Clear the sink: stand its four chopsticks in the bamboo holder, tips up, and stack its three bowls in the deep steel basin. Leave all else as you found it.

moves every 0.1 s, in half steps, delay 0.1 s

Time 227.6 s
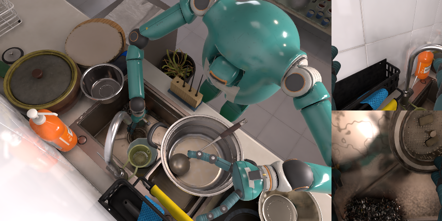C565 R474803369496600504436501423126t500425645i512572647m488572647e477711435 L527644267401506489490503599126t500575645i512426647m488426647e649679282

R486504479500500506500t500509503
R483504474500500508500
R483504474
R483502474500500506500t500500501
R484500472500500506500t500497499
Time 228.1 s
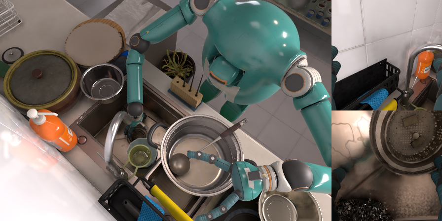C565 R470803364493600506436499423122t500432647i512572647m488572647e479712428 L527644267401506489489503599126t500575645i512426647m488426647e649679282

R485502474503498505500t500496499
R484504476503500505500t500497499
R486506479t500498499
R490506486501500502500t500498499
R493508489i500500499
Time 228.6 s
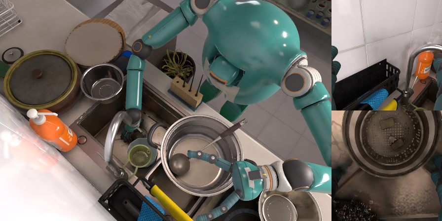C565 R466803358489599507436498423126t500427645i512570648m488572647e482712421 L527644267401506489490503599126t500575645i512426647m488426647e649678282

hold
Rt500501500
R498508499502500499500i500506498
Ri500508498
Rt500502501i500509498
R504502501t500504501i500506498m500498500
R511492505
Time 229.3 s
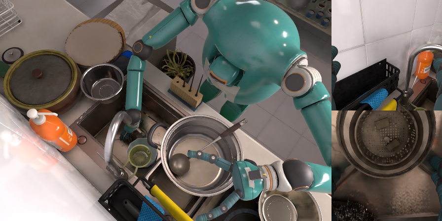C565 R466803358488599506436497423126t500426645i512568648m488572647e482712420 L527644267401506489490503599126t500575645i512426647m488426647e649679282

R524484510499500496500t500506501i500497500m500496500
R537482516496500493500t500503501i500497501m500499500
R551488518496500493500t500506502i500494502m500497501
R560496516496500493500t500503499i500495500m500496499
R564500516494500492500t500502499m500497499
